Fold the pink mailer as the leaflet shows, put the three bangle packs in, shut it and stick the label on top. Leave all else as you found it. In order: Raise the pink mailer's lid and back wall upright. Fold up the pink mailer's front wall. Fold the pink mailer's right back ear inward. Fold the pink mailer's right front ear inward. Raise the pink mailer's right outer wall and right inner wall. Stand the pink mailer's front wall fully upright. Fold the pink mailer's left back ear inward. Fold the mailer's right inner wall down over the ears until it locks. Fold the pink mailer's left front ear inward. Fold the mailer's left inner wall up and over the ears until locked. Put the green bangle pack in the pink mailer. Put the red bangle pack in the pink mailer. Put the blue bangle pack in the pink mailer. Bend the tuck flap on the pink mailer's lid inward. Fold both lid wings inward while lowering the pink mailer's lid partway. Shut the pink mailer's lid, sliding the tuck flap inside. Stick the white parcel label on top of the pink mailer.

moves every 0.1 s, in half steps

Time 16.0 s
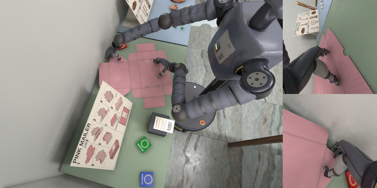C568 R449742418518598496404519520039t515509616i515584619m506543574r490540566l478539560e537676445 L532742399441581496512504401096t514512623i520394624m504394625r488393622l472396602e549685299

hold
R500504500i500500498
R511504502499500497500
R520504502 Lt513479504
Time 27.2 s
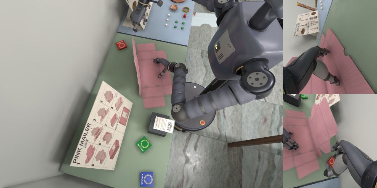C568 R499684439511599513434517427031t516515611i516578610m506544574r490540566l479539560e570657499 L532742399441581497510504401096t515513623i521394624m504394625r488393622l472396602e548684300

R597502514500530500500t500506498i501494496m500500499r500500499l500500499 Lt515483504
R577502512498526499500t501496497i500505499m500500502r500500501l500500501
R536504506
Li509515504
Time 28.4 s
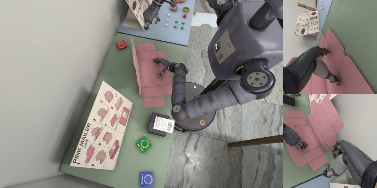C568 R518684442513599511421517442031t516516607i516578608m506544574r490540566l479539560e584649507 L532742399441581497510504401096t515513623i521394624m504394625r488393622l472396602e549684299

hold
R516532477497510505500 L498522492
R536560452495520511500 L498504492e489486503
R544568443496522514500 L500488493
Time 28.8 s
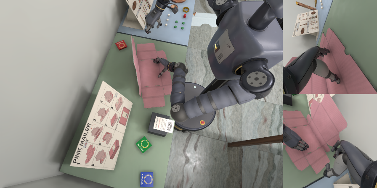C568 R522690437510599508416513448031t516516607i516578608m506544574r490540566l479539560e587649508 L531741398442581496511502401096t520507625i525395625m504394625r488393622l472396602e547683299

R543568440493522515500 L500478493496500495500t509490502i506514503
R531572441493522515500 L485480486497500486500t504497500i503508501
R514576446494522513500e479562480 L470482480501500475500t491510498i497494499
R506568455495518511500 L463484476503500469500t487513497i494487498
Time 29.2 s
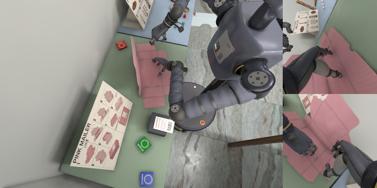C568 R528704425502600503408503460031t516515607i516578608m506544574r490540566l479539560e586659505 L530738396449586495511500401081t529498626i531409627m504394625r488393622l472396602e544676296

R507554462497514510500 L462486474503500469500t489512497i493488497
R511548467497512510500 L463486476503500469500i494493498
R512548468498512508500 L465486477503500469500t498503499
R520546467498512508500 L466488475503500469500e480430490
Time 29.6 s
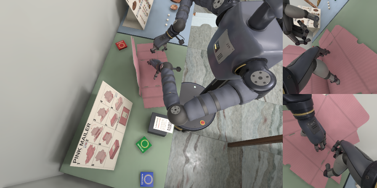C568 R530717416494600500404495472031t516515607i516578608m506544574r490540566l479539560e584672500 L522734390473596497510500401096t516512623i522396625m504394625r488393622l472396602e540663291

R526542464498512508500 L464492474504500467500i499498499
R532540463498512508500 L463498476504500467500
R536540463499512509500 L467506478501498471500
R551542463498516511500 L481520486502498480500
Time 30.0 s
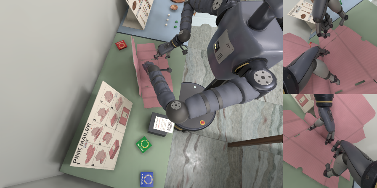C568 R536725409489599499403489480031t516515607i516578608m506544574r490540566l479539560e587685492 L515734385493600499510500401096t516512623i521397625m504394625r488393622l472396602e537652291

R564546464495518511500 L493534496502500489500i500497499e503524507
R553558478498512508500 L501538498
R529564494e529514492 L502534501
R512544500e509500501 L502532501
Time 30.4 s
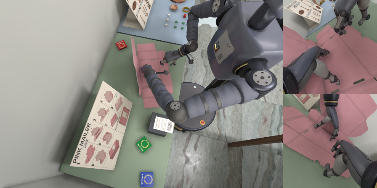C568 R548738403483599498402483490031t516515607i516578608m506544574r490540566l479539560e596695487 L514741384500600500511500401096t516512623i521396625m504394625r488393622l472396602e538657293

L500530500
L502526497
Lm499498501
hold
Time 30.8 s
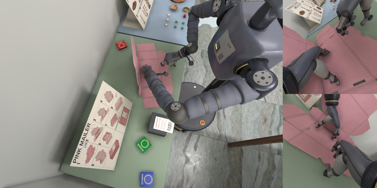C568 R548740403483598499402483489031t516515607i516578608m506544574r490540566l479539560e596695487 L514742384499600503511503401096t515513623i521395625m505395624r488393622l472396602e538659293

R495502501
R496506500 L500524496m499497502
R496522500 L500532496m499496502
R493538500 L503542495m498496502
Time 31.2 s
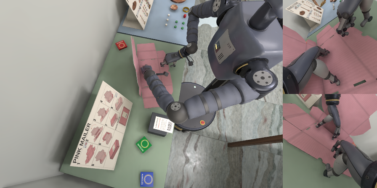C568 R548742403483598499402483489031t516515607i516578608m506544574r490540566l479539560e596695486 L513742385499600503511503401096t516514623i521395625m505396625r488393622l472396602e539659293

R488530500 Lt499498501m498495502
R484512500 Lm498493502
R478504501 L504542493t500496501
R478504501 L507542492m497492501
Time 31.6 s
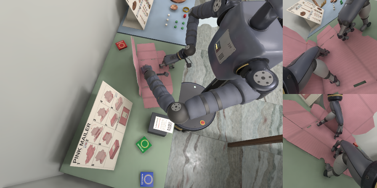C568 R547745402483598498402483489031t516515607i516578608m506544574r490540566l479539560e596696485 L514742385498600504511504401096t515514622i521395625m505397625r488393622l472396602e539660293

R477504503 L510544495t500496502m497491501
R476504502 L510544495t501496502m498491501
R476506502t500503499 Lm499490501
Rt500504499 Lt504496502m501491501
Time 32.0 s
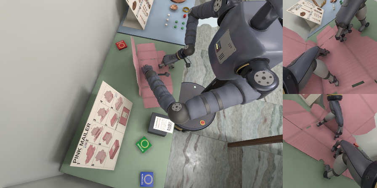C568 R545745402484599498402484489034t516512608i516578608m506544574r490540566l479539560e595696485 L515742385497600504511504401096t512513622i521395625m501393626r487393622l472396602e539660292

R479502504t500505498 L505542496t505495502m501494500
R479498504t500506498 Lt506495502m502497500
R478492501t500507498
R477484500 Lt507494502m503502501
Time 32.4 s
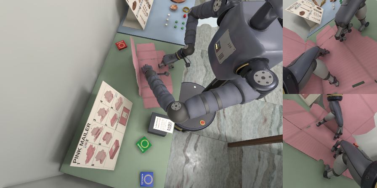C568 R545745402484599499402484489034t516512609i516578608m506544574r490540566l479539560e595696485 L514742385498600503511503401096t512514622i521395625m502387624r488393622l472396602e538659293

R477480500t500508496 Lt507493503m503503502
R477480500t500509496 Lt508493503m504505502
R475480499t500509495 Lt508492503i500498499m504507502
R472478497t500509495 L511540493t509492503m504508502
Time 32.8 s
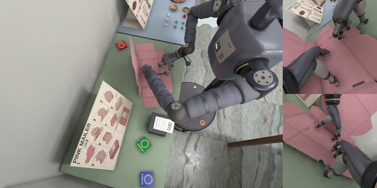C568 R544741403484599499402484489033t515513609i516578608m506544574r490540566l479539560e594695485 L514743385497600503511503401096t512514622i520396625m502386624r488393622l472396602e538659293

R469476497 Lt509491503i501497499m504510503
R464472497t501508494 Lt510490503m504511503
R461474495e474496496 Lt511490504m504512504
R458478496e473498495 Lt512489504m504514504
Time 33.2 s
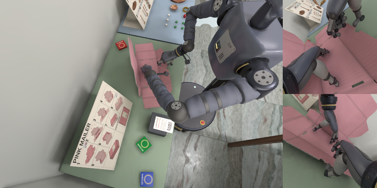C568 R541735402484599498402484489028t515518606i516578608m506544574r490540566l479539560e591695485 L514743385497600502512503401096t511515622i521393624m502387624r488393622l472396602e538659293

R467492496 Lt513489504i501499500m505515504
R479502499t502503497 L513540494t513488504i501500500m505516504
R505504503t503500498 L509540494t514488504i500501501m505517504
R531506507t503498499 L504540493t514487504m505519504
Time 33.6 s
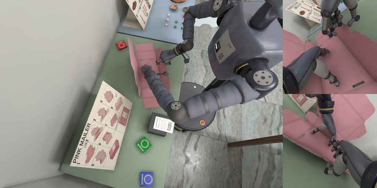C568 R540733402483599498402483489024t516522604i516578608m506544574r490540566l479539560e590694485 L513743385497600503511503401096t514515622i522393624m504388624r488393622l472396602e538659293

R542522519500500504500t501497500 Lm504520504
R539542533499500506500t499495502 L511540490t510485504m501520504
R520554545499500506500t499494502 Li499499500m501521504
R504552547500500504500 Lt508484504m500522504
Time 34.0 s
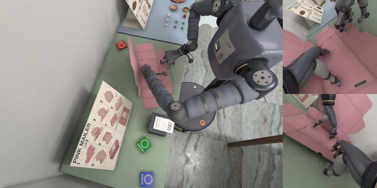C568 R547741409479598498403479489028t517518606i516578608m506544574r490540566l479539560e598690491 L512742385498600503511503401096t517516622i521395624m507388624r488393622l472396602e538660293

R499532529t499498501 Lm500523503
R498512511499500502500 Lt507483504m499524503
Lt507482504m499525503
R497502501 Lt507481505m499526503
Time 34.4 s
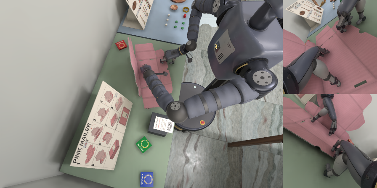C568 R548745412477597497403477489030t516516607i516579608m506544574r490540566l479539560e601687494 L512743385498600503510503401096t517516622i521394624m506389624r488393622l472396602e538660293

Ri499499500 Lm499527503
Lt507480505m500528503
Lt507479505m500528503
R497500498 Lt507478505m500529503
Lt507477505m500530502
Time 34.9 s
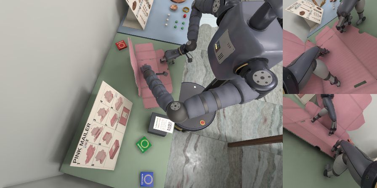C568 R548745412477597498403477489030t516516607i516579608m506544574r490540566l479539560e600687494 L513743385498600503510503401096t516516622i521394624m505389624r488393622l472396602e538660293

Lm500531502
R496502500 Lt506477505m500531502
Lt506476505
Lm500527502
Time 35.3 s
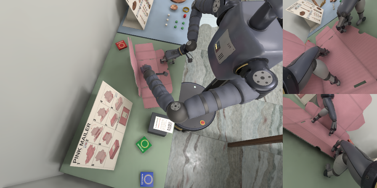C568 R548744412477597498403477489030t516516607i516578608m506544574r490540566l479539560e600687494 L513742385498600503510504401096t516514622i521394624m504397625r488393622l472396602e539660293

Lt506477505m500524503
Lm500522503
Lt505478505m500519503
Lm500516503
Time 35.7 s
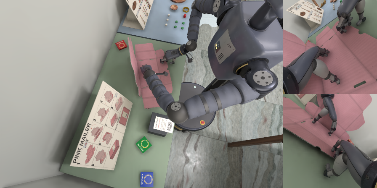C568 R548744412477597498403477489030t516516607i516578608m506544574r490540566l479539560e600687494 L513742385498600504510504401096t517511624i521394624m504402626r488393622l472396602e539660293

Lm499515503
Lt504482504m499513503
Lm499512502
Lt503484503m499510502
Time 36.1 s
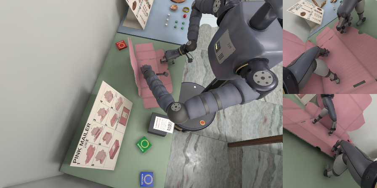C568 R548744412477597498403477489030t516516607i516578608m506544574r490540566l479539560e600687494 L513742385498600504510504401096t516509624i521394624m504401626r488393622l472396602e539660293

Lm499509502
Lt503485503m500507502
Lt503485503m500506502
Lt503486503m500505503
Lm499503503
Lt503487503m499502503
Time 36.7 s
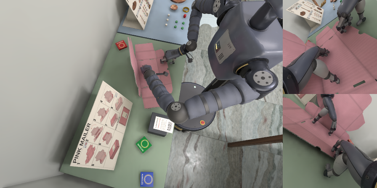C568 R548744412477597498403477489030t516516607i516578608m506544574r490540566l479539560e600687494 L513742385498600504511504401096t516509624i521394624m504400626r488393622l472396602e539660293

Lt502488503m499501502
Lm499499502
L507546492t502490502m499498502
Lt502491502m499497502
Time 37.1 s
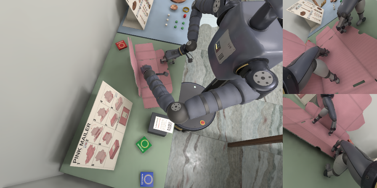C568 R548744412477597498403477489030t516516607i516578608m506544574r490540566l479539560e600687494 L513742385498600504511504401096t516509624i521394624m504400626r488393622l472396602e539660293

Lm499496501
Lt502492502m499495501
Lt502493502m499493501
Lm499492501
Lt502494501m499491501
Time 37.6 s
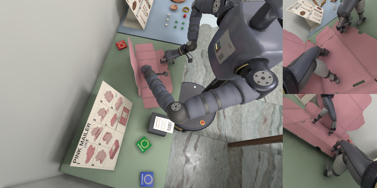C568 R548744412477597498403477489030t516516607i516578608m506544574r490540566l479539560e600687494 L513742385498600503511503401096t515508624i521394624m504399626r488393622l472396602e538660293

Lt502495501m499490501
Lt502496501m499489500
Lt502496501m499488500
Lt502497501m499487500
Lt502498500m499486499
Lt502499500m499485499
Lm499484499
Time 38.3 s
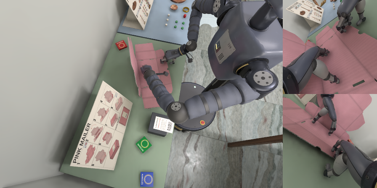C568 R548744412477597498403477489030t516516607i516578608m506544574r490540566l479539560e600687494 L513742385498600503511503401096t515509624i521394624m504399626r488393622l472396602e538659293

Lt502500500m499483498
Lm499489498
Lm500495499
Lm500499501
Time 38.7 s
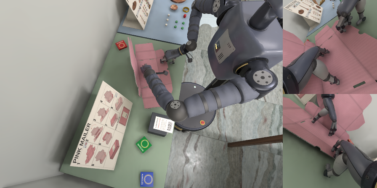C568 R548745412477597497403477489030t516516607i516578608m506544574r490540566l479539560e600687494 L513742385499600501511501401096t515512623i521394624m503383623r488393622l472396602e538659294

Lm500502502
Lt502496501i501500500m500506502
Lm500509503
Lt502495501m500511503
L507540485499500497500t503493502m501513504
R488502500e488498500 Lt503493502m501515504
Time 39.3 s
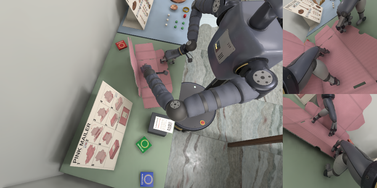C568 R548745412477597497403477489030t516516607i516578608m506544574r490540566l479539560e600687494 L513743386499600501511501401096t515513622i521394624m504382623r488393622l472396602e538659294

R477502500500498500500 Lt502494502m501517504
R468504499502496501500 Lt502495501m501520504
R467504501501496503500 L507540485m501521504
R471496499498498503500 Lt502495501m501523504
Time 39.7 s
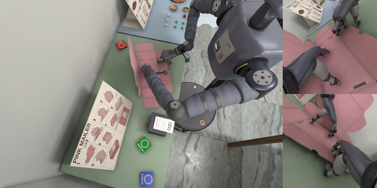C568 R542745412476597497404476487030t516516607i516578608m506544574r490540566l479539560e597687494 L513742386499600501511501401096t515513622i521395624m504384623r488393622l472396602e538659294

R473484498499498506500 Lm500523504
R474470496499498513500 Lm500524503
R472456497498498522500 Li500500499m500524503
R464450494495492523500 Li500501500m500524503
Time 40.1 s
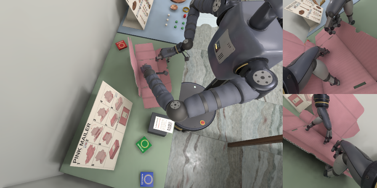C568 R537738412466594495407466486031t516515608i516578608m506544574r490540566l479539560e597686494 L513742386498600502511502401096t515513622i521395624m504390623r488393622l472396602e538659294

R454454491497486517500 Li500502500
R442464488498482511500t500501499 L507542485i500501501m501522504
R433478487499480506500e463476508 Lt502495501i500500501
R427494489498484503500 Li500498500m501520504
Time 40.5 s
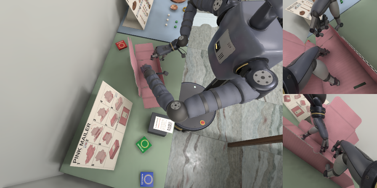C568 R525730409458590488414456474032t516514608i516578608m506544574r490540566l479539560e592682496 L513742386498600503511503401096t515513622i521395624m504394625r488393622l472396602e538660294

R427510489
R433526490501498494500t500503498
R439542493505498484500
R454540495505498484500t499502499
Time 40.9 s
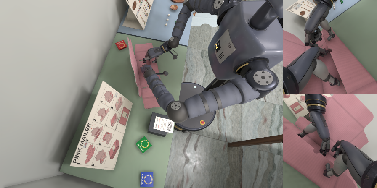C568 R514734407464593488412462471030t516516607i516578608m506544574r490540566l479539560e584683493 L513742385497600503511504401096t515514622i521394624m502394625r488393622l472396602e538660293

R471526499503500490500
R478524501
hold
R481520500 Lm504519503
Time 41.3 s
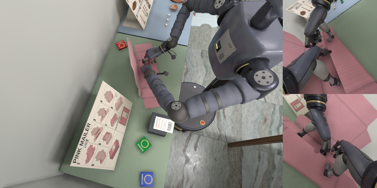C568 R513735406467594489411465471030t516516607i516578608m506544574r490540566l479539560e582683492 L513742386497600503512504401096t514514622i521394624m502394625r488393622l472396602e538660293

hold
Rt499500500
Rt500499500 Lm504518502
Lm504518502
hold
Lm505518502
hold
Lt503494501
hold
Lm504517502
Rt501500500
hold
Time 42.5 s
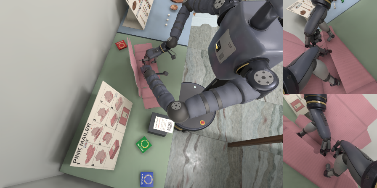C568 R513735406467594490411466471031t516515607i516578608m506544574r490540566l479539560e582683492 L513742385497600503512503401096t515513622i521394624m504394625r488393622l472396602e538660293

hold
R485520502
hold
Lt502495501
hold
hold
hold
Lt501495501
Rt500501500 Lm504517502
hold
hold
hold
hold
Lm505517503
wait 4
Rt499500501
hold
hold
R487516502498502503500 Lt500495501
R504498505495502511500
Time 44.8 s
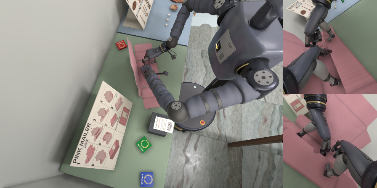C568 R513735406467594489411465471030t516516607i516578608m506544574r490540566l479539560e582684492 L512742385497600503513503401096t515513622i521394624m504394625r488393622l472396602e538660293

R525480508494500517500
R546476509496500514500 Lm503517502
R558480509499502506500t500499500e533484520
R562496510500510500500e528494512 Lt498494501
